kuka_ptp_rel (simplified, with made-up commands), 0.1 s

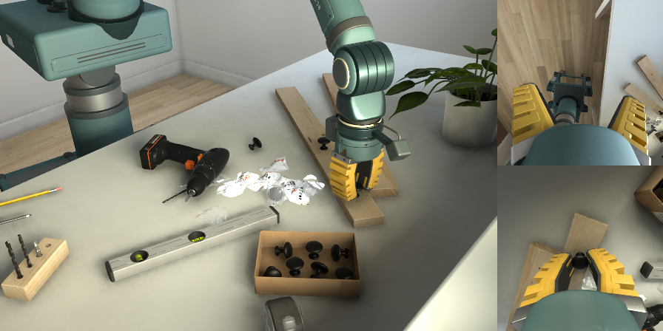R joints 56 60 -45 68 48 48 163, 178 -771 739, 0 0 -100, -100 -4 0, 21. L joints -33 40 -7 96 -16 55 38, 521 -38 1020, 0 0 -100, 0 -100 0, 87. Torso joints 96. Camera -344 -1232 1184, 49 71 -51, 81 -59 -5

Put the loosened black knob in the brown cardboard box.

R: PTP_REL {A1 0.86, A2 -0.76, A3 2.05, A4 0.01, A5 -2.29, A6 -0.77, A7 -10.39}
R: GRIP(17.0)
